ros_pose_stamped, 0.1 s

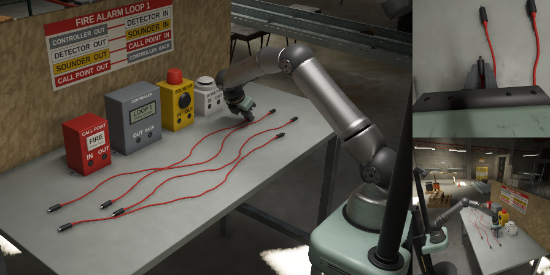R 643 -216 16, -7 -57 -82, -99 12 0, 12. Camera -378 1215 857, 58 -67 -47, -76 -66 0
pose: {position: {x: 0.6434, y: -0.2156, z: 0.0164}, orientation: {x: 0.633, y: -0.714, z: 0.198, w: 0.224}}
gripper: {position: 0.0120}

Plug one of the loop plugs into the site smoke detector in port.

pose: {position: {x: 0.6400, y: -0.2232, z: 0.0324}, orientation: {x: 0.642, y: -0.706, z: 0.201, w: 0.221}}
gripper: {position: 0.0000}
